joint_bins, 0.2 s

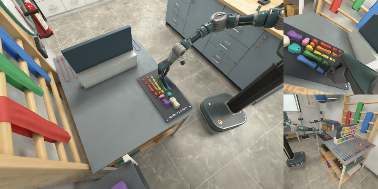R joints 66 41 -81 60 71 -37 22, 711 -243 833, 2 14 -99, 100 5 3, 0, tips 15 41 124, 17 49 125, 7 44 71, -10 40 63, -21 39 57. Torso joints 712. Base. Camera 1022 331 1692, -11 -47 -88, -96 27 -2

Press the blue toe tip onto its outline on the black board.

127 127 128 127 128 129 127 0 128 125 129 127 132 130 128 128 127 128 128 126 128 128 127 128 128 128 128
